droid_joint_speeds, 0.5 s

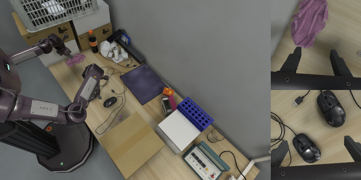R joints 41 18 -66 75 -72 -49 -34, 459 -50 121, 12 0 -99, -33 -94 -4, 110. L joints -18 5 9 108 10 -79 10, 389 352 140, 18 18 -97, 45 -89 -9, 56. Torso joints 895. Base. Camera 341 -658 1080, 30 43 -85, 85 -53 3

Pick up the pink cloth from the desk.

[-0.21, -0.23, 0.20, -0.12, -0.03, -0.24, -0.83, 0.00, 0.00, 0.00, 0.00, 0.00, 0.00, 0.00, 0.00, 0.49, -0.001, 0.000, 0.000, 0.000]
